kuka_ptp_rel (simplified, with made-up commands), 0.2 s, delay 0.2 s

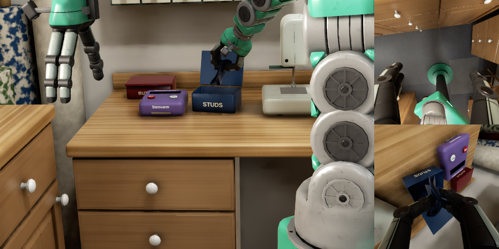R joints -4 19 -5 13 1 10 -24, 948 -68 155, 68 8 -73, 57 57 59, 0, tips 0 -9 144, 12 8 145, -12 9 145. L joints 42 2 6 23 -12 27 97, 335 536 310, 0 0 -100, 75 -67 0, 126, tips 0 75 145, 12 -74 147, -12 -74 147. Camera -597 789 530, 86 -41 -30, -44 -90 -4

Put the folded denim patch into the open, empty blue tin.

R: PTP_REL {A1 -2.06, A2 1.11, A3 1.70, A4 -1.86, A5 1.70, A6 1.45, A7 -3.89}
R: GRIP(0.3)
L: PTP_REL {A1 0.16, A2 0.01, A3 0.06, A4 -0.01, A5 -0.10, A6 0.01, A7 -0.10}
